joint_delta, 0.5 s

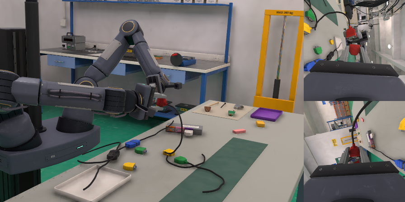R joints 24 59 61 85 14 35 9, 552 83 184, 10 98 -18, -13 -17 -98, 33. L joints 48 25 41 116 77 52 -63, 487 119 191, 46 -89 -3, -19 -13 97, 33. Torso joints 388. Camera 1237 -936 480, -56 79 -23, 81 59 4

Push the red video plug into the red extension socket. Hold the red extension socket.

R546595583506500494370467 L489518489484489520625467
